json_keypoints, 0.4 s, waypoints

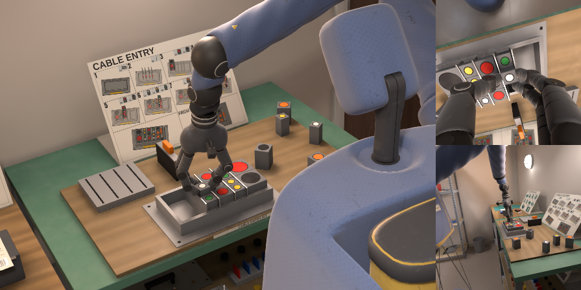R 647 67 981, 10 6 -99, 25 97 8, 21, tips 0 -23 177, 15 23 178, -15 19 177. Camera -682 598 1972, 78 -34 -53, -44 -90 -7
{"arm": {"points": [635.2, 59.6, 1099.8, 641.6, 46.8, 978.9, 651.9, 86.8, 982.3], "thumb": [0.0, -23.0, 176.6], "index": [15.2, 22.7, 178.3], "middle": [-15.2, 19.3, 177.5]}}

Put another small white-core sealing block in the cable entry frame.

{"arm": {"points": [635.6, 59.8, 1098.7, 642.6, 48.5, 977.9, 652.1, 85.8, 981.1], "thumb": [0.0, -21.5, 176.1], "index": [15.2, 20.4, 177.5], "middle": [-15.2, 20.3, 177.5]}}
